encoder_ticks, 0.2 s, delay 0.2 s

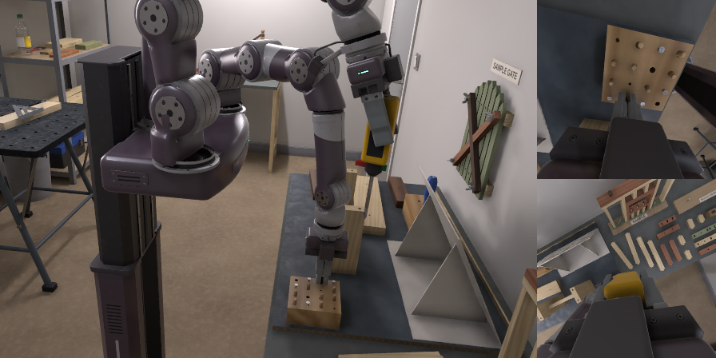R joints 15 -11 18 110 -1 40 2, 416 -287 1351, 37 -11 -92, -29 -96 0, 46. L joints -42 73 2 93 0 13 -48, 362 -86 917, 0 0 -100, -100 0 0, 6. Torso joints 919. Base. Camera 280 -1007 1572, -6 91 -41, 99 9 6
2219,1928,2249,3299,2039,2508,2071,46,1566,2876,2069,3104,2046,2191,1505,6,919,0,0,2048

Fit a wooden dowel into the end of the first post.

2217,1926,2248,3300,2037,2510,2075,36,1571,2699,2110,3298,2045,2132,1592,0,919,0,0,2048
